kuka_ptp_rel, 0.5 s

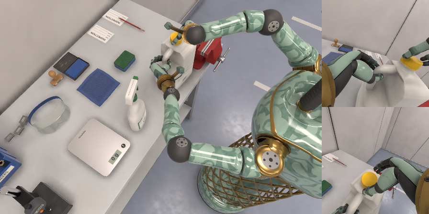R joints 132 -7 44 62 106 85 -34, 524 -98 279, 50 3 -87, 7 -100 0, 59, tips 13 2 105, 17 75 106, 3 73 106. L joints 95 30 70 89 7 16 -10, 538 -24 204, 16 -91 -37, -98 -18 0, 19, tips 12 -24 104, 17 -54 105, 3 -56 105. Torso joints 773. Camera 218 461 969, 26 -36 -90, -83 -55 -2

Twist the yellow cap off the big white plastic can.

R: PTP_REL {A1 -2.19, A2 -0.69, A3 -0.65, A4 -1.73, A5 -0.62, A6 -0.78, A7 0.02}
R: GRIP(49.9)
R: SET_thumb({thumb_x 0.1, thumb_y 2.8, thumb_z 0.0})
R: SET_index({index_x 0.1, index_y -2.4, index_z 0.0})
R: SET_middle({middle_x 0.1, middle_y -8.9, middle_z 0.1})
L: PTP_REL {A1 0.02, A2 0.03, A3 0.01, A4 0.08, A5 0.00, A6 0.05, A7 0.00}
L: GRIP(3.6)
